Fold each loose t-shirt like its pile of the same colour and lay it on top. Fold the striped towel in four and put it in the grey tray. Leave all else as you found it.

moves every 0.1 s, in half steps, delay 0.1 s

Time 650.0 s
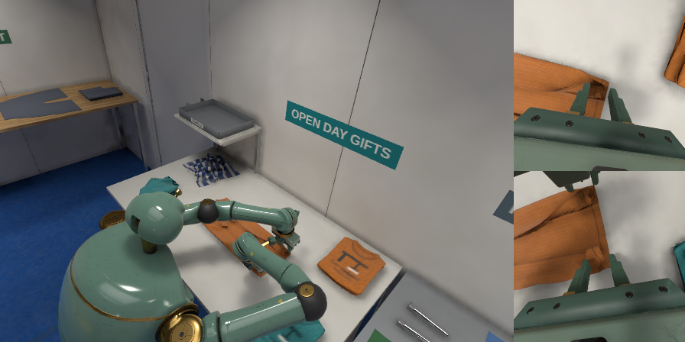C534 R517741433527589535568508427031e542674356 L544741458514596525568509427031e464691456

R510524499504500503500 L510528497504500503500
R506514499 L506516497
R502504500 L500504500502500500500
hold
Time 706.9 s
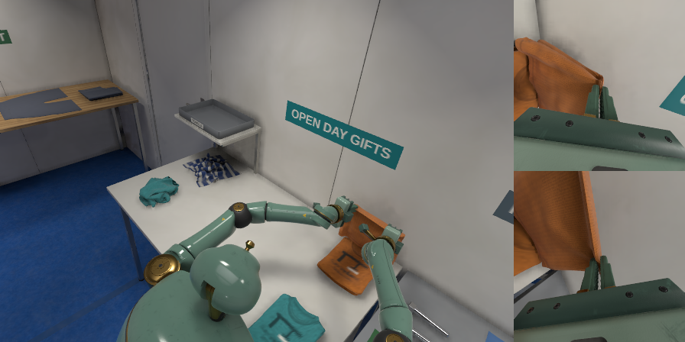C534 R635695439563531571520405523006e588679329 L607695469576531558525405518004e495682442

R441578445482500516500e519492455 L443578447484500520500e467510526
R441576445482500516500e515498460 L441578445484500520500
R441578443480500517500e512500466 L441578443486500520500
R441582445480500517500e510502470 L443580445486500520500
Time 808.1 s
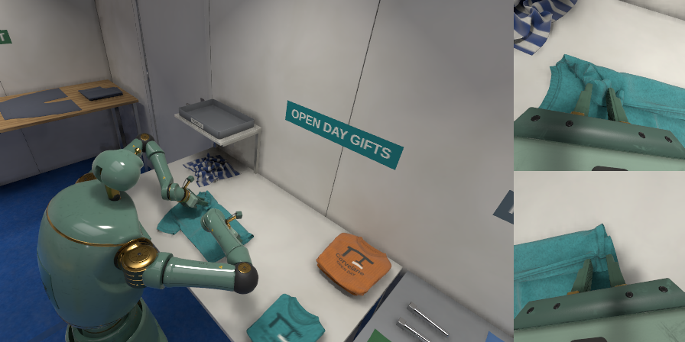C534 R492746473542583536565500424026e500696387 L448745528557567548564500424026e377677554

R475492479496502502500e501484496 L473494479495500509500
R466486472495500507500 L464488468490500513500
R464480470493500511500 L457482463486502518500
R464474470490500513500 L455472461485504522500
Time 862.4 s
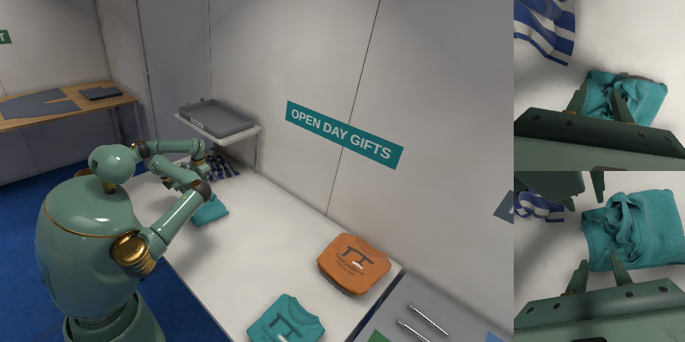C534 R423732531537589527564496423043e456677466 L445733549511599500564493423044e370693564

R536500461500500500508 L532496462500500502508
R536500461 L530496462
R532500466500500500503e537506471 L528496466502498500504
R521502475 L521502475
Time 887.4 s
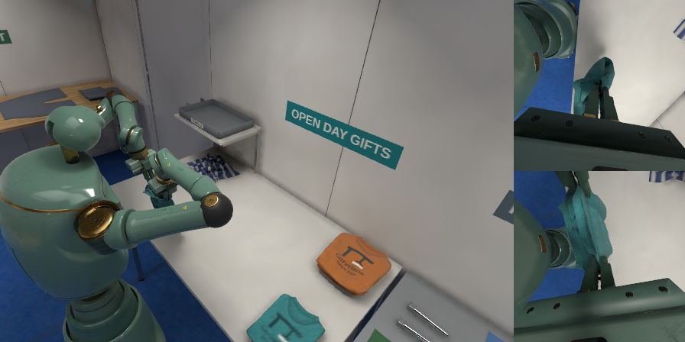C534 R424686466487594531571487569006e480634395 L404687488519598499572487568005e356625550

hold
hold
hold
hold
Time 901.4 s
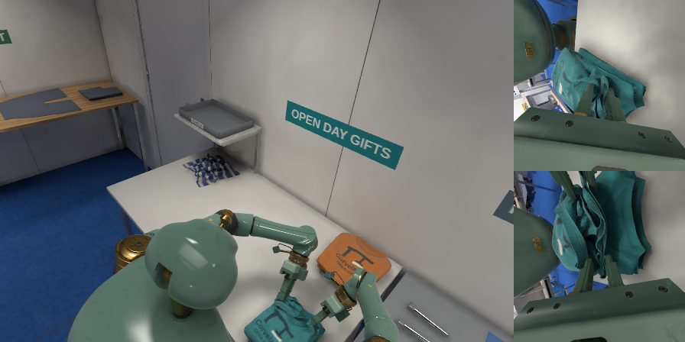C534 R554733373434571477553566553022e574669319 L534734394466573441552567553022e482676425

R514500514503500496504 L514498514505500495504
R521496524505498493500 L523496523507500491500
R528494529509498491497 L528494529509500489500
R532490534513500488500 L532488534513500488497
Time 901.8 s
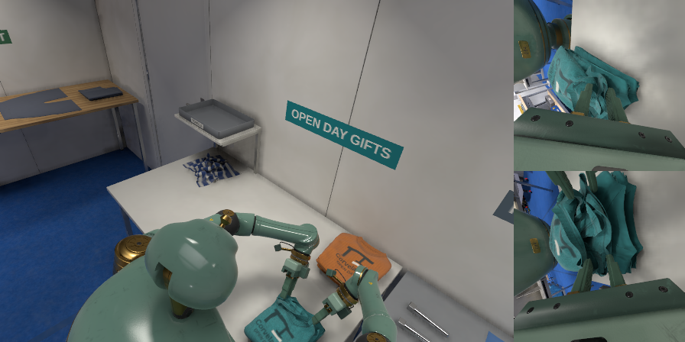C534 R557732376436573478554564555026e572669323 L537734397468576443555563555026e484675424

R537488536514500486500 L535486536514498486500
R535480536516500484500 L535480536516498484500
R532474532516500482500 L532474532518500482500
R521470522518500482500 L521468522520500481500
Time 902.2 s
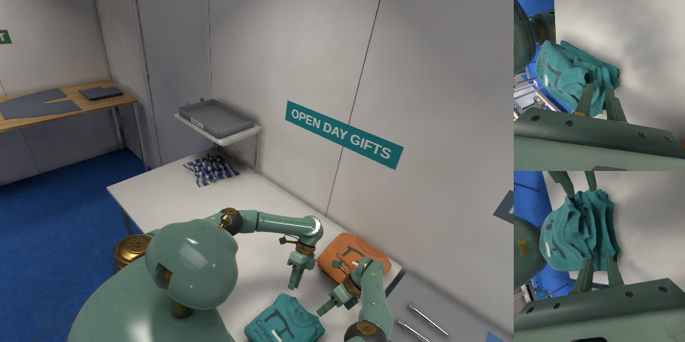C534 R565730384443581486560552561023e568666327 L544731405477584451560552561023e486672423

R509466509518500482500 L509464509520500481500
R504460503518500484500 L502462504518500484500
R504460503516500486500 L502460502514500484500
R502468502513500488500 L502466502512500486500
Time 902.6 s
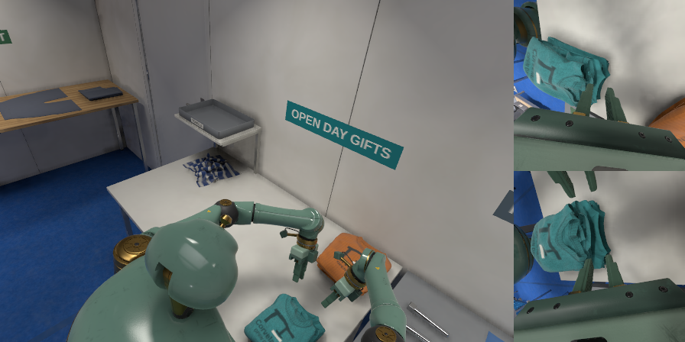C534 R568723387454589497566536566023e575659320 L547724408488592464566535566023e482666428

R500474502509500491500 L500474500509500491500
R500484500505500495500 L500486498
hold
L500500500500500500500
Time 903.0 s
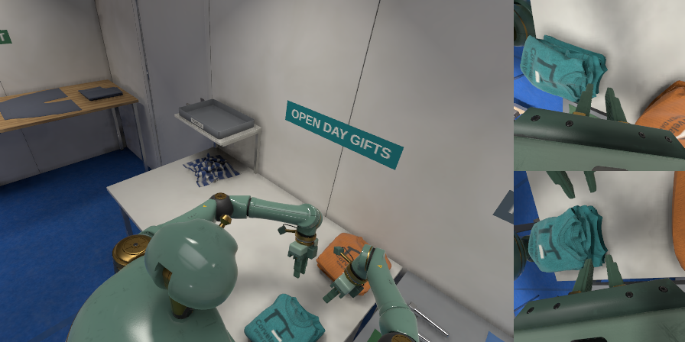C534 R568717387461592503568526569023e578655315 L548718408495595470568526568023e479663431

L498500500
hold
L498498496500500500504
L495496489502500498500
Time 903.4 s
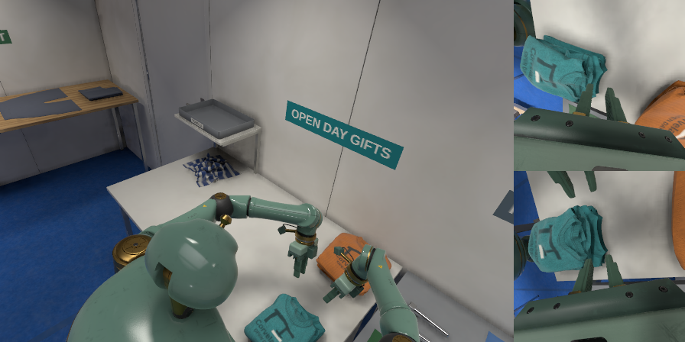C534 R568717387461592503568526569023e579655315 L548718408495595470568525569023e479663431

L487494479504500498506e489488509
L480490466505502495500
L477490457507502495508
L474492451507502493500
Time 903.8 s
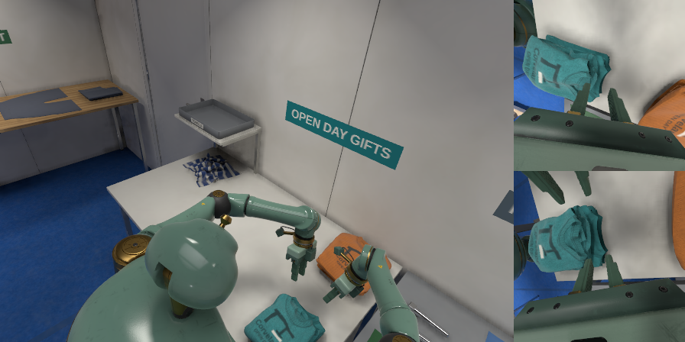C534 R568717387460592503568527569023e579655315 L545717404497596472569522569033e476662433

L471492447507502493507
L471494445507504493500
L471496445507504493507
L469500443507502493500
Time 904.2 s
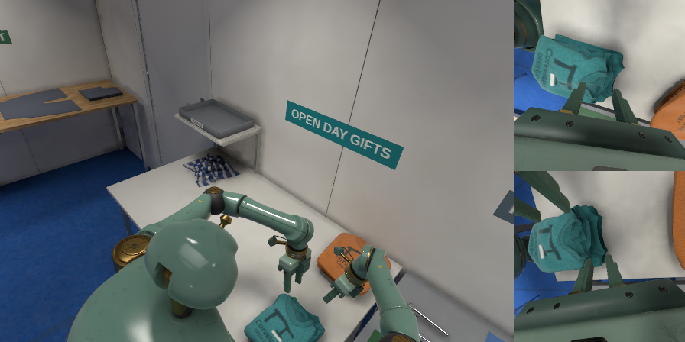C534 R568717387460592503568527569023e579655315 L540716393502597478571514568048e473660435

L468502439505500495507
L468504433505498495500
L465508432505498493506
L468512437505498493500
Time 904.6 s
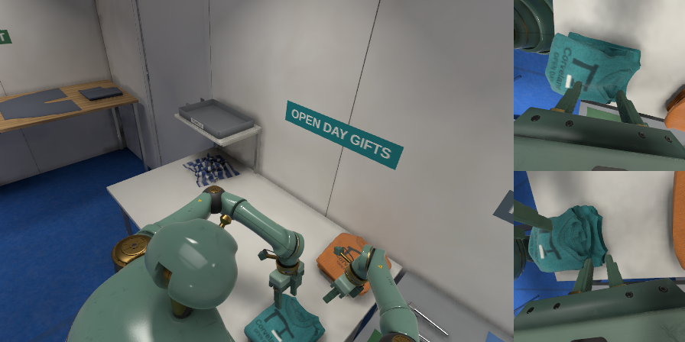C534 R568717387460592503568527569023e578655315 L533716380506598483572508569062e474659435

L473514447503500496504
L483520464503500496500
L491524479
L495528489502500498500
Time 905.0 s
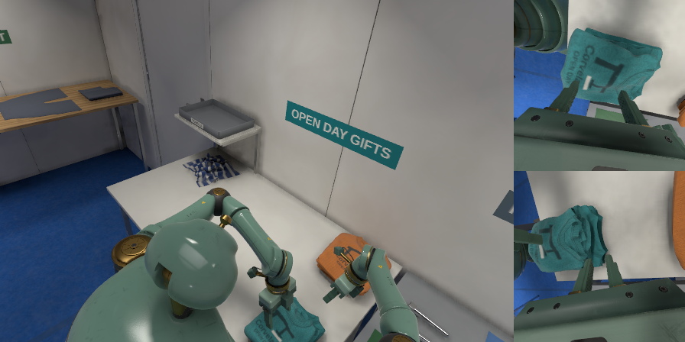C534 R568717387461592503568527569023e578655315 L527720369510599486572502570072e477660433

L497530494
L498520498
hold
hold
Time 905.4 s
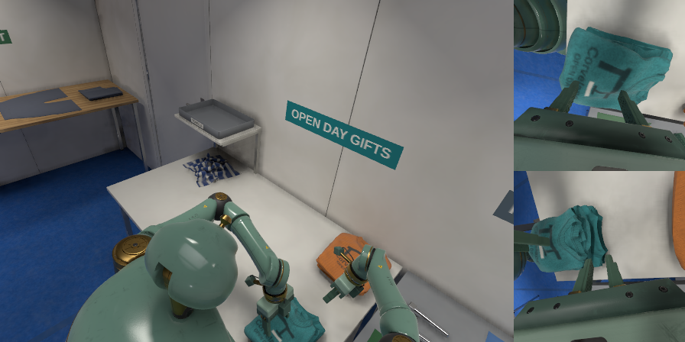C534 R568717387461592503568527569023e579655315 L527725367511599487572501570072e478664432

hold
L500500500
L500506502
L498510502
L496510502
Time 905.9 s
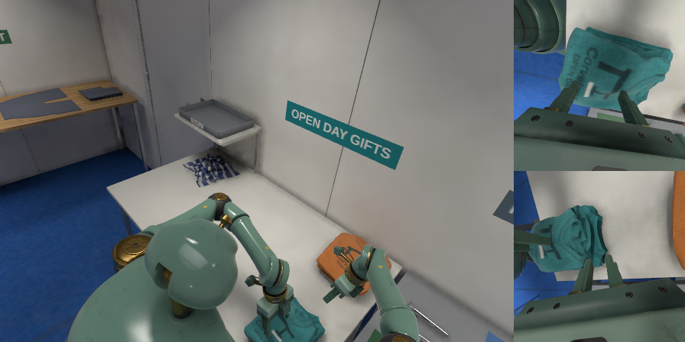C534 R568717387461592503568527569023e579655315 L527726367511599487572501570072e477664432

L496510502
L498510502
L498510502
L498510502
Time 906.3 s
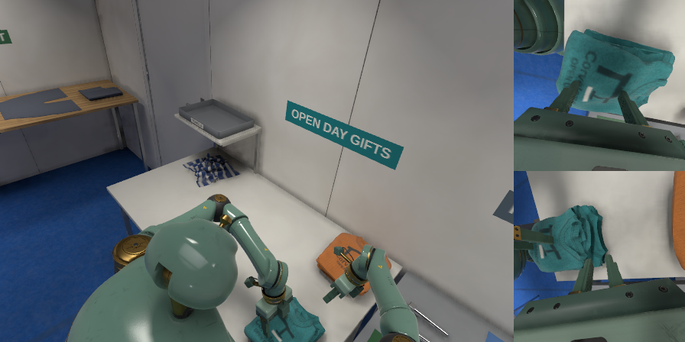C534 R568717387461592503568527569023e579655315 L526729368511599487572501570072e476666432

L498510502
L498510502
L499510504
L499510504
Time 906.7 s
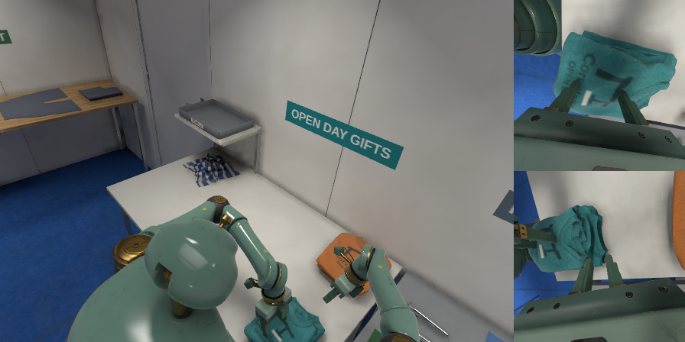C534 R568717387461592503568527569023e579655315 L526731369511599487572501570072e476668432

L498510502
L496510502
L496512502
L498512502
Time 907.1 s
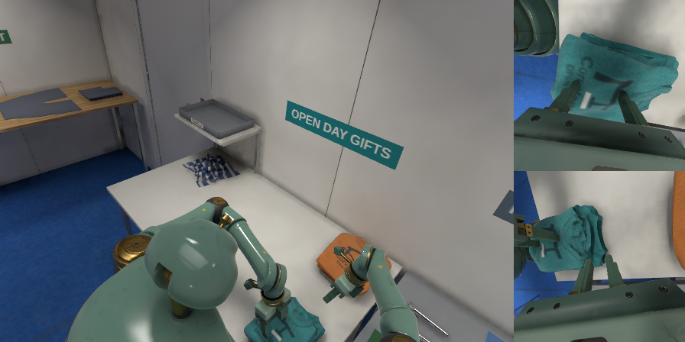C534 R568717387461592503568527569023e579655315 L526733369511599487572501570072e475669432

L498510502
L498510502
L496510502
L497510504
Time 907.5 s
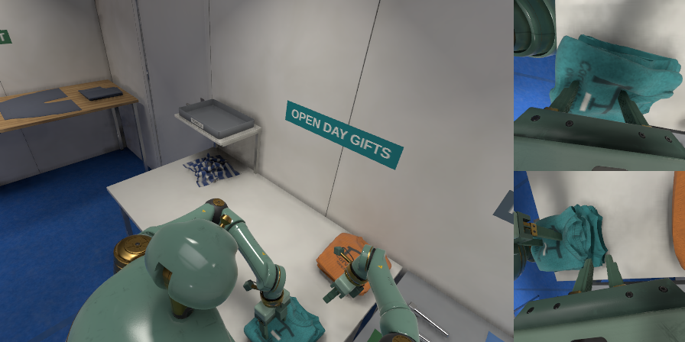C534 R568717387461592503568527569023e579655315 L525736370511599487572501569072e474671433

L499512504
L498512502
L500498500
L500496498
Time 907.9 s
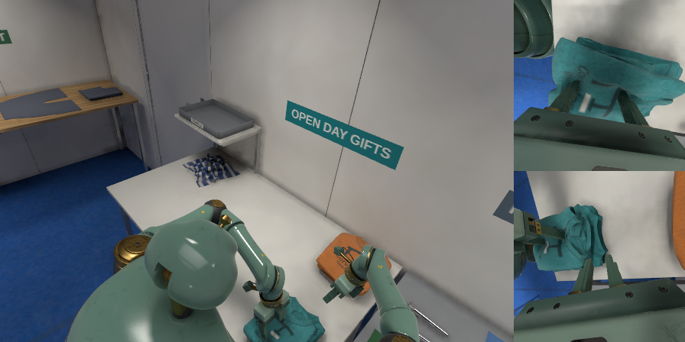C534 R568717387461592503568526569023e578655315 L525738371512599487572501569072e473672433

hold
hold
hold
hold
R500494500501500496505 L500488498
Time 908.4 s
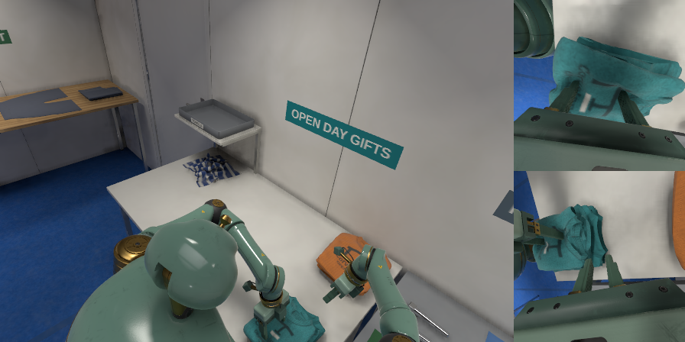C534 R568717387461592503568527569023e579655315 L525737371511599487572501570072e473672433

R502490500505500493500 L500474498
R504484500509502489500 L498462498498500500500
R504482500510502487503 L498454498498500500497
R504480500510502485500 L498450500
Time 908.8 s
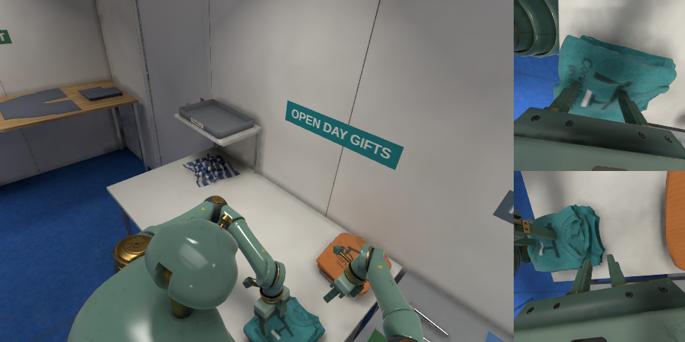C534 R569715387466594508570519569032e580653312 L525731371511598486572501570072e474669433

R504480498508504485500 L498452502500500502494
R506478497506506487500 L501454512
R506478497505506489504 L505456522500502500495
R506480499503506490500 L506460532
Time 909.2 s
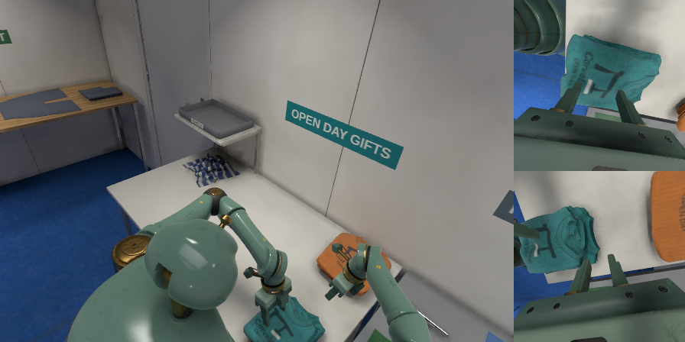C534 R570711387476596514573508568036e582649307 L525721372511598486572502570058e474661435

R504480500503506490500 L507462539500502500494
R504480498503506490500 L510464549500502500500
R504480498505508491504 L513466557500502500495
R506482497505508491500 L514474561
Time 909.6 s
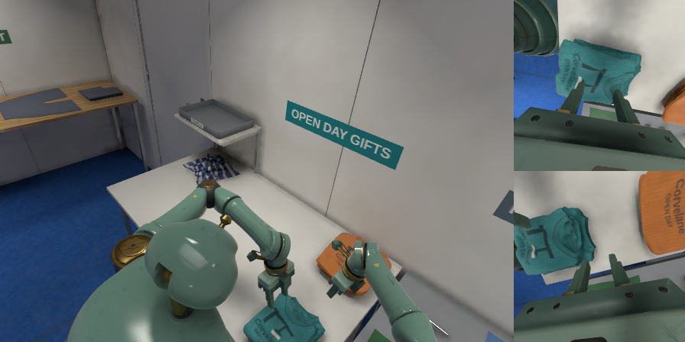C534 R571707387485597517577501564040e583646305 L528713382511598486573502568047e469656438

R506482497503506492500 L513478559500502500500
R504486500501504492500 L510484551
R502490500501502494500 L507490539
L504496520502500500500
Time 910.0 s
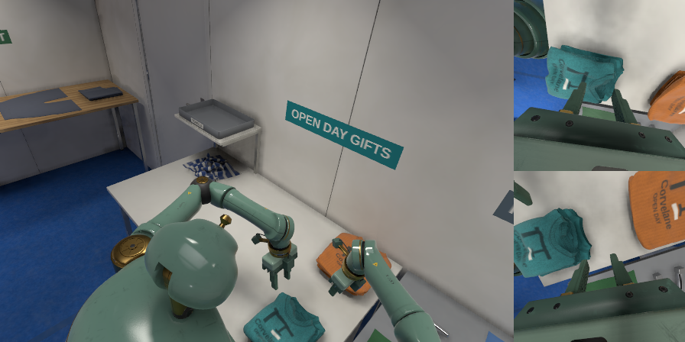C534 R573704387491598520579495561039e583643303 L530709394511598485574502568047e464654440

L503498506502500500503
hold
L498498498500500500495
hold
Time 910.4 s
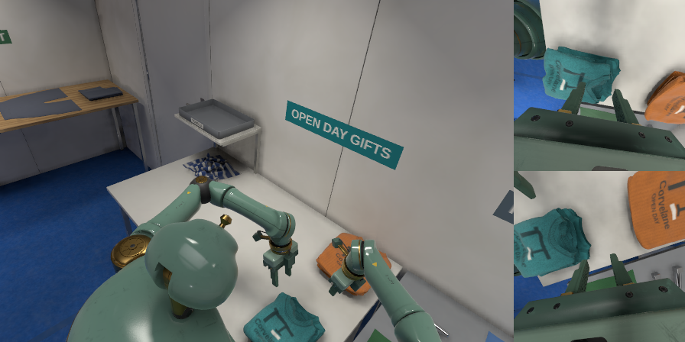C534 R573704387492598520579494561039e583643303 L531709395511598486574501568050e463654440

hold
L500500500
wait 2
R489504489 L498506496500500500503
R477508479500498502503 L497514494502500500496
R466516470500496504500 L499522492502498502500
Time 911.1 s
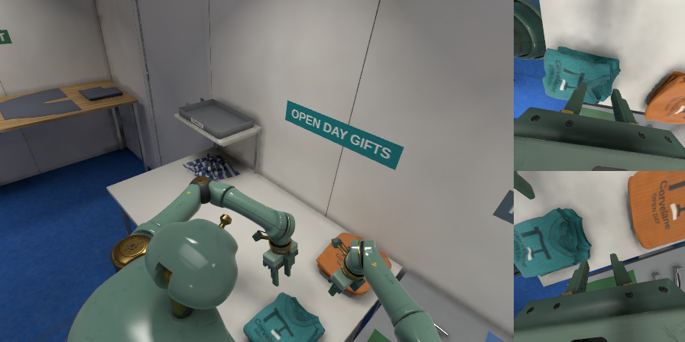C534 R572704386492598520579494561039e583643302 L531709395511598486574502568048e463654440

R460522467500494504494 L499526492502498502490
R457530463500494504500 L497532492
R455536463502492504496 L497536492502498500497
R459540465503492506500 L499536494502498502500
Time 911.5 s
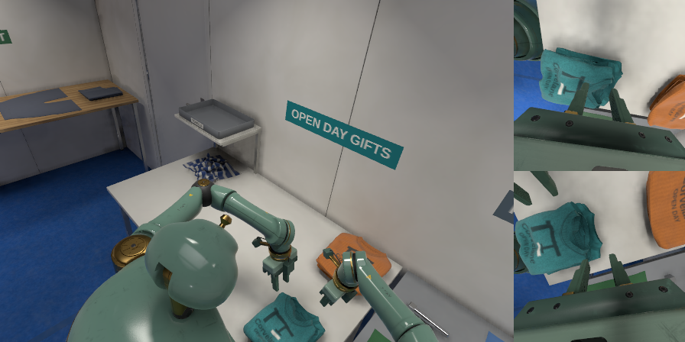C534 R564709379489597521577496564036e585645297 L530715394510599487573501568038e464657440

R464542468501492506500 L499538494502498502500
R469544476501492506500 L499538494
R473546479500494504500 L500538496500498500500
R480550482 L500538498
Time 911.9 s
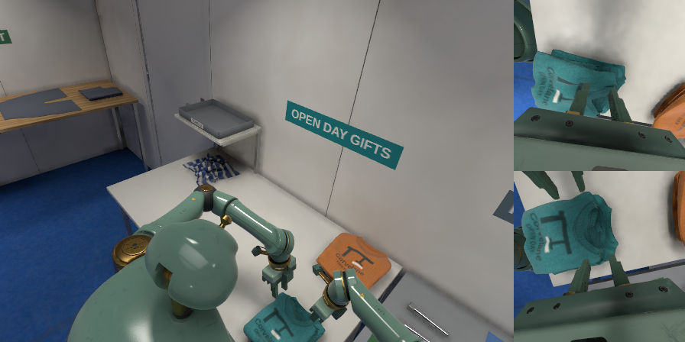C534 R556718373484596521573498568034e587651293 L530724392509599489572501569035e466662439

R484554486500498502503 L502540498502498500503
R487556490 L502538498
R491554491500500500500 L500534498500500500495
R493544493500500498496 L500528500
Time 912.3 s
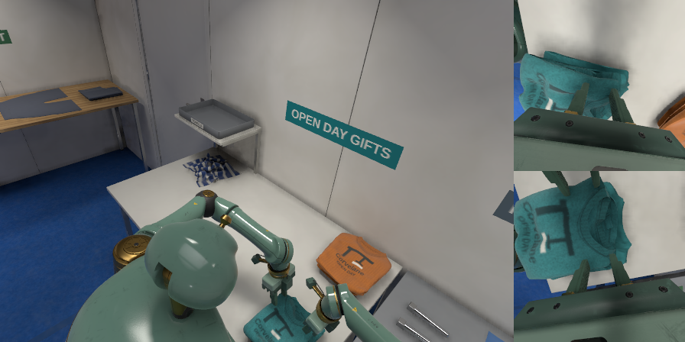C534 R552729370482596521572499569037e587658292 L530732392509599490571501570038e466667438

R496532497 L500520500
R498518498 L500510500
hold
hold
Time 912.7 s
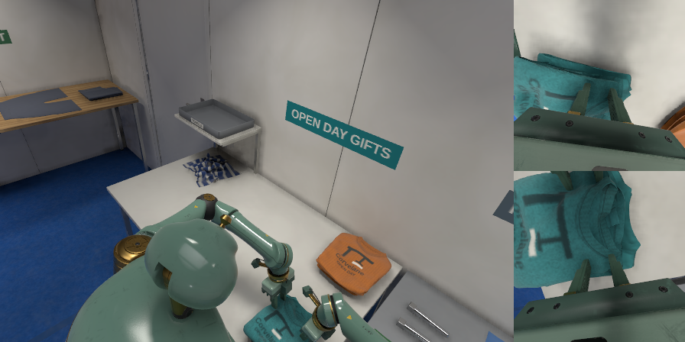C534 R551737369482596521572498570033e587662293 L530737392509599489572501570033e466670437

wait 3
L500500498
L500502498
L500504500
L498504500
L498504500
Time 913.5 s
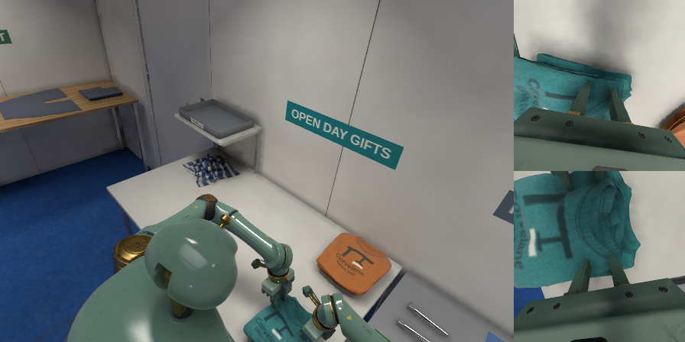C534 R551737369482596521572498570033e587662293 L531737392509599490572501570033e466670437

L500504500
L500504500
hold
R500502498500500500495 L500502498500500500495
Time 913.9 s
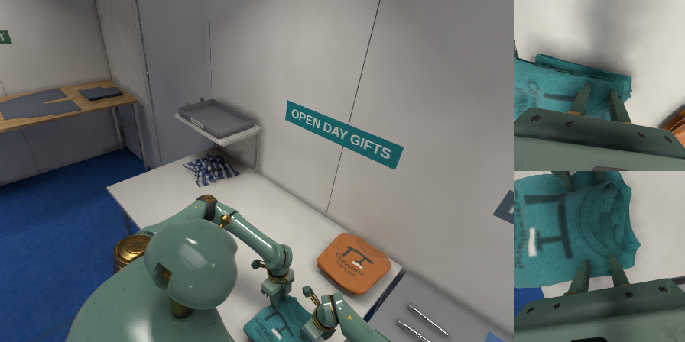C534 R551737369482596521572498570033e587662293 L530738392509599489572501570033e466671437

L498502498
R498502498500502500495 L498502498500500500496
R498502498 L498502498
R498502498500500500495 L498504498500500500495
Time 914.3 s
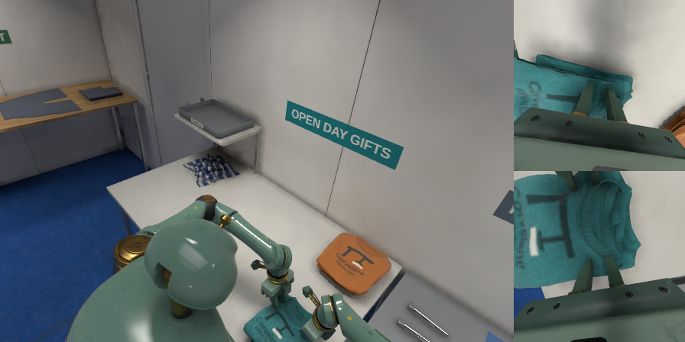C534 R551737369482596521572498569024e587662292 L530738392509599489572501570024e466671437

R498502496
R498502496500500500494 L498502498500500500495
L498502498
R496502497498500500496 L498504498500500500495
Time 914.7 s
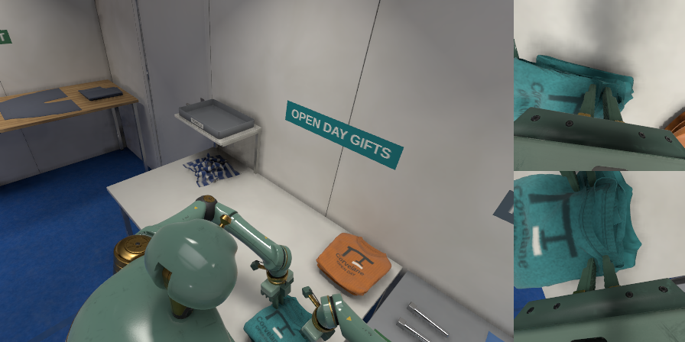C534 R551736368483596521572498569014e587662292 L530739391509599489572501570014e466671437

L498504496
R496504497500500500496 L498504498500500500497
L498504498
R496502497 L498502496500500500495
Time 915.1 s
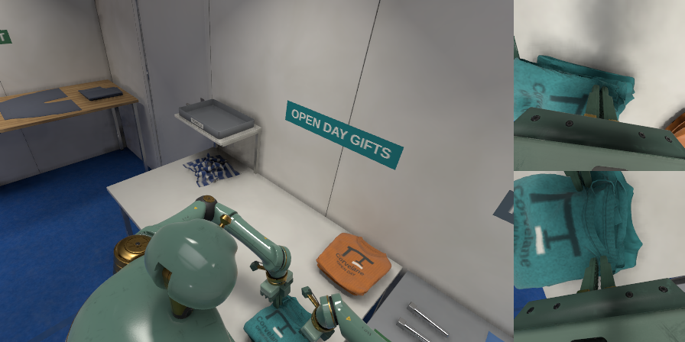C534 R550737368483596521572498569006e587662292 L529739391509599489572501570003e466671437

R496502497 L496504497
hold
hold
hold
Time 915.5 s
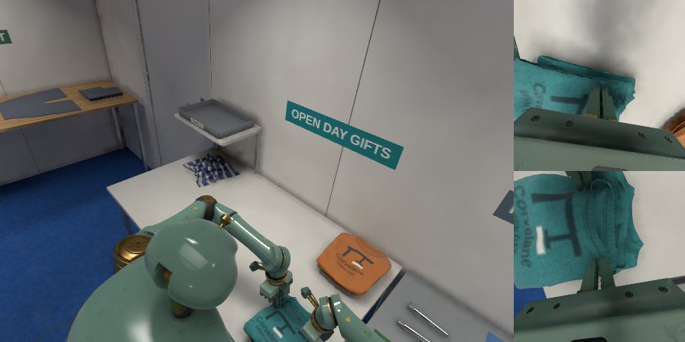C534 R550737368483596522572497569006e587662292 L529739391510599489572501570002e465672437

L498504498500500502500
hold
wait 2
R498496498497498504500 L498498498498500502500
R500490498495498507500 L500492500497502504500
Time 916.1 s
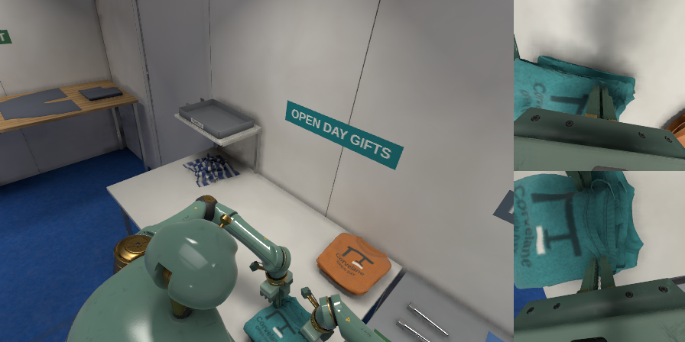C534 R550736368483596522572497569006e587662292 L529739391509599490572501570002e466671437

R504488501491496509500 L504488503493502509500
R507486505491496509500 L507488505491502511500
R511490511491496509500 L511492509491502511500
R514496512493496509500 L514496512493502509500
